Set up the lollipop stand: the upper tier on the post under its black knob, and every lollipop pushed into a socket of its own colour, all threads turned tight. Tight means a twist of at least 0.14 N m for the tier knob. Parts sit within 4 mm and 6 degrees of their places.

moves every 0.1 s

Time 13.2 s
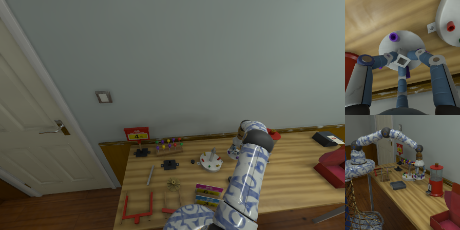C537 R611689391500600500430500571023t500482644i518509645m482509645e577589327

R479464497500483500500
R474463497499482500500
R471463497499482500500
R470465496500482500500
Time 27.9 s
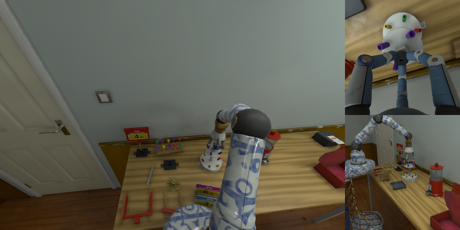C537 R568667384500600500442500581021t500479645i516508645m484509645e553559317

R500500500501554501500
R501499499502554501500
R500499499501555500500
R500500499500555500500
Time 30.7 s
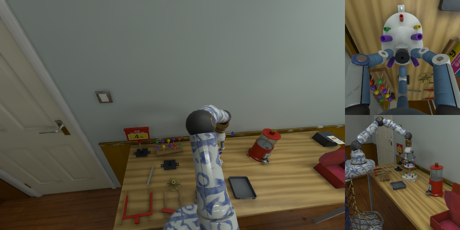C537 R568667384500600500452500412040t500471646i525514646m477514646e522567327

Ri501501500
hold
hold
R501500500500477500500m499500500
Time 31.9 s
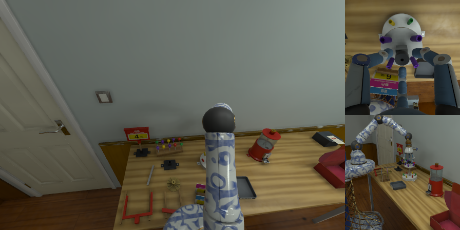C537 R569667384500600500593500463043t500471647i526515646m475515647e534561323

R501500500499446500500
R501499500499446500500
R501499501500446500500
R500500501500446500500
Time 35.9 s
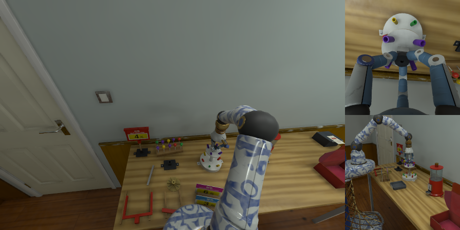C537 R568668384499600500409499542021t500481644i517508644m485510644e559560315

R501498501500555501500
R502498501500555501500
R502498500501554500500
R502498500501554500500
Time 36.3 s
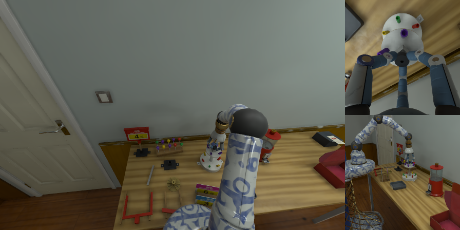C537 R569668384499600500470500595021t500481644i516508644m484510644e553559317

R502498500500554500500
R503498500500554500500
R503498499501554500500
R503498499501554500500i467486475m531478473
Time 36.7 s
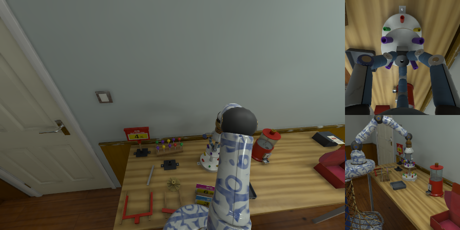C537 R569668384499600500549500587021t500481644i516508644m484510644e547559319

R503498499500554500500
R502498498500554500500
R502498498501555500500
R502498498501555500500
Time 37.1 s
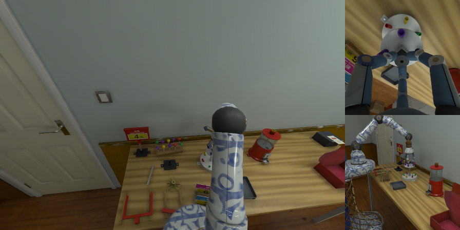C537 R569668384500600500597500522021t500480644i516508644m484509644e540560321

R502498498500554500500
R502498497500554500500
R501498497500554500500
R501498497500554500500
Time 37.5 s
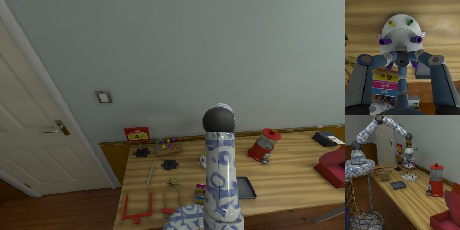C537 R569668384500600500583500444021t500480644i516508644m484509644e534562323

R501498497500555500500
R500498498500555500500
R500498498500554500500
R500498498500554500500
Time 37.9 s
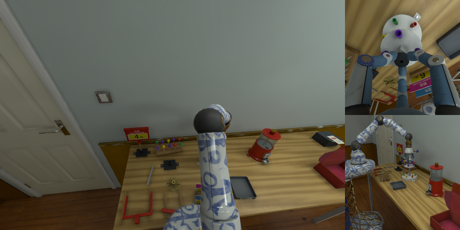C537 R569668383500600500514500401021t500480644i515508644m483509644e528564326

R500498498500554500500
R499498499500551500500t500520489i475488483m525483481
R499498499500534500500t500507497i490496496m510494495
R500498499500515500500t500499500i501500500m500500501
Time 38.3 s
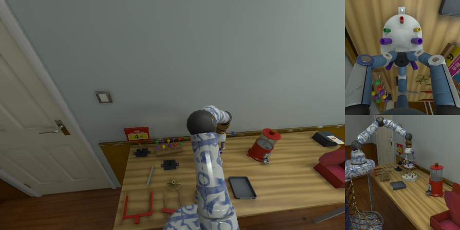C537 R569668383500600500455500411023t500479645i516509644m483509645e522567328

R500498499500505500500t500499500i501501500m499500500
Rt500499499i501501499m499500499
Rt500499499i501501499m499501499
Rt500498500i502502500m498501500
Rt500497500m498501500
R500500500t500498500
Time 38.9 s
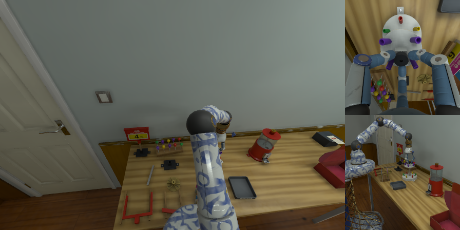C537 R569668383500600500453500412030t500475645i519511644m480511645e522567328

R500500500500488500500t500498501i503502501m497502501
R500500500500466500500t500498501i505503501m496503501
R501500500500451500500t500497502i505503502
R501500500500446500500m497502501
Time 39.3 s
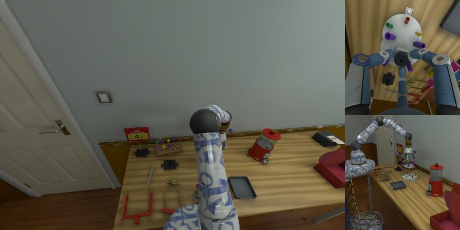C537 R569668383500600500495500400038t500473646i523513645m476513646e526565327

R501499500500446500500
R501499500500446499500t500499500i501501501
R501499500500446499500
R501500500499446500500
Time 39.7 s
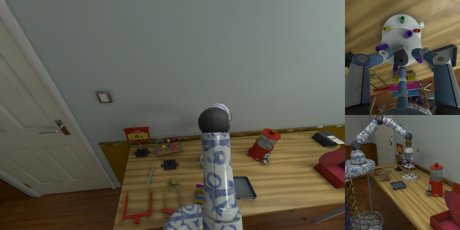C537 R570668383500600500570500429042t500471647i525515647m475514646e532562324

R500500500499446500500
R500500501500446500500
R501499501500446500500
R501499500500446500500
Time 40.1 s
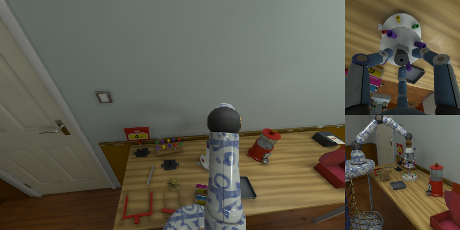C537 R570668384500600500600500503042t500471647i525515647m475514646e538561322

R500500500500446500500
R499500501499446499500
R500500501499446499500
R500500500500446500500
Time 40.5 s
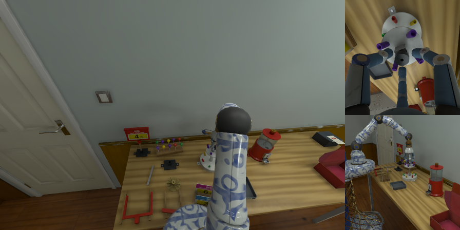C537 R569668384500600500565500576042t500471647i525515647m475514646e544560320

R500499500500446500500
R499499500499446500500
R499500500499446500500
R500500500499446500500
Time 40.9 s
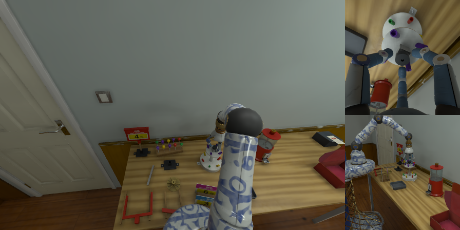C537 R569668384499600500489500599042t500471647i525515647m475514646e550559318

R499500500500446500500
R499500500500446500500
R499500499499446499500
R500500499499446499500
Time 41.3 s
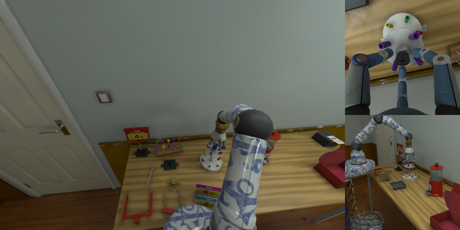C537 R569668384499600500419499559042t500471647i525515647m475514646e556560316

R500500500500446500500
R500500500500446500500
R500500499500446500500
R500500499499446500500
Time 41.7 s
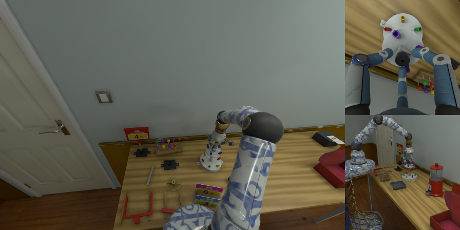C537 R568668384498600500402498480042t500471647i525515647m475514646e562561314

R500500499499446499500
R500500499500446499500e517506495
R500500499500446500500t500501500i499499500
R501500499499446500500t500508498i490494496m509495497
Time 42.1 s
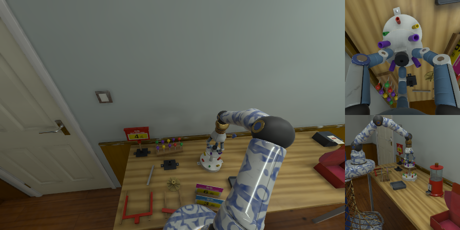C537 R568667383499600500448499415042t500471647i525515647m475514646e570563313

R500500500499457500500t500502500i498499500m501499500
R500500500500476500500t500504500i496498500m503498500
R500500500500490500500t500503501i499499502m501499502
Ri497498501m503499501
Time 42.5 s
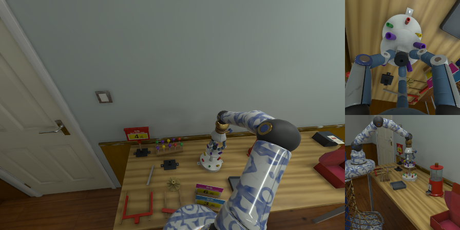C537 R568667383499600499489499401032t500476646i520512646m479512646e573565312

Rt500504500i496498500m504498500
Rt500505498i494496497m506497497
Rt500514494i482490490m517490491
R500500500501513500500t500514493m517490490
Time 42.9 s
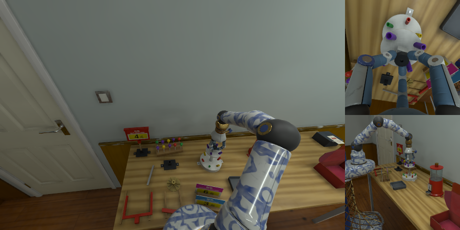C537 R568667383499600499489499401024t500479646i516509646m482510646e573565312

R500499500501535500500t500516492i482489489m519489489
R499499500500549501500t500516492i482489489
R500499500500553501500t500518491i480488487m521487487
R500499500501554500500t500521489i476486484m524485484
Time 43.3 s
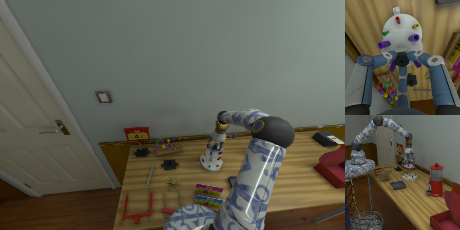C537 R568668383498600499431498428023t500480646i515509645m483511645e568563313

R500499500501555500500t500523488i474484481m527483481
R500499501500554500500t500524486i472483479m528482479
R500498501500554500500
R501498501501554500500t500523487i473483480m527482480
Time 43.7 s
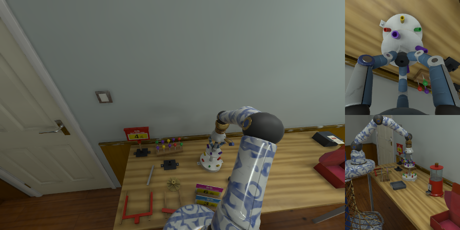C537 R568668384499600500400499502022t500480645i515510645m484511645e561561315

R501498501501554500500
R501498501500555501500
R502498501501555501500t500524487i473482479m527481479
R502498500501554500500
